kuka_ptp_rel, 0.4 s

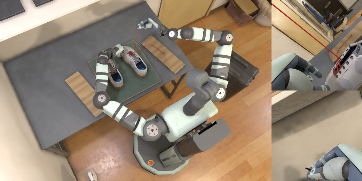R joints 124 41 82 107 34 21 27, 588 -22 1172, 36 90 -26, 93 -37 0, 0, tips 11 35 106, 14 42 105, 5 37 55, -8 36 48. L joints 99 34 80 73 35 -32 -102, 608 71 920, 7 -28 -96, -33 90 -29, 9, tips 12 -24 105, 13 -55 106, 5 -36 62, -8 -34 55. Torso joints 639. Base. Camera -35 455 2260, 26 -23 -94, -52 -85 6

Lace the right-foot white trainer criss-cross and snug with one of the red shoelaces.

R: PTP_REL {A1 0.38, A2 -0.13, A3 0.14, A4 -0.26, A5 0.37, A6 -0.37, A7 0.24}
L: GRIP(9.2)
